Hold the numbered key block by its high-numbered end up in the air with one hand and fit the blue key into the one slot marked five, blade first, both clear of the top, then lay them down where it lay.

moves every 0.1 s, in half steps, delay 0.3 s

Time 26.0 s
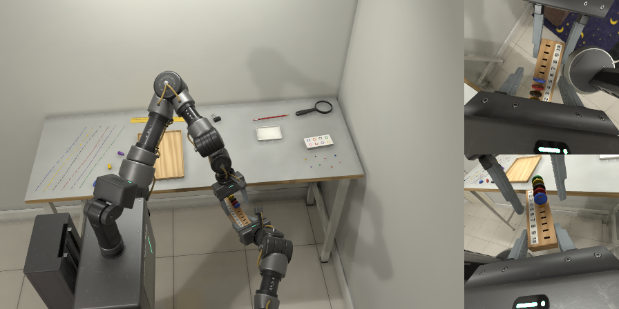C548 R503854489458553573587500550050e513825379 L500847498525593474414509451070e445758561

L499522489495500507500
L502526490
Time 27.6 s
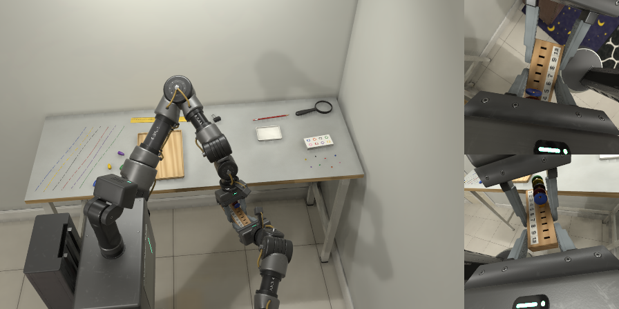C548 R503854489458553573587500550050e513825379 L500855495518593469413500450050e452762560

hold
hold
L500500500
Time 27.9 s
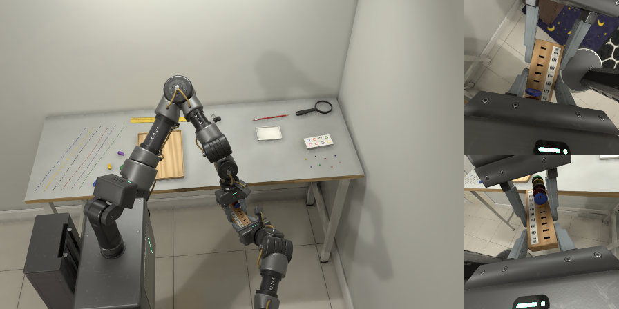C548 R503854489458554573587500550050e513825379 L500855495518593469413500450049e452762560

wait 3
R500498500502500499526
hold
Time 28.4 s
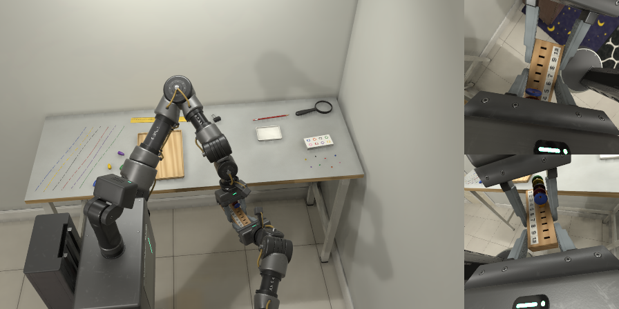C548 R503854489458554573587500550050e513825379 L500855495518593469413500450049e452762560

R499498498
hold
hold
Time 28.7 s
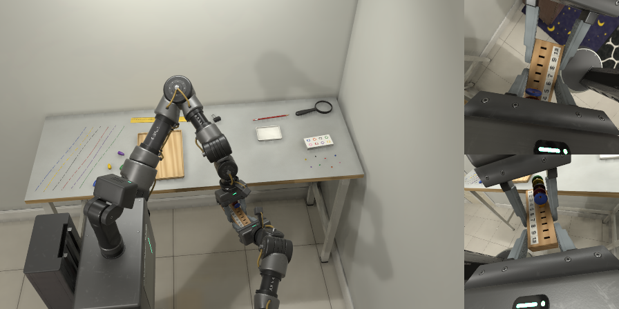C548 R503854489458554573587500550052e513825379 L500855495518593469413500450049e452762560

hold
hold
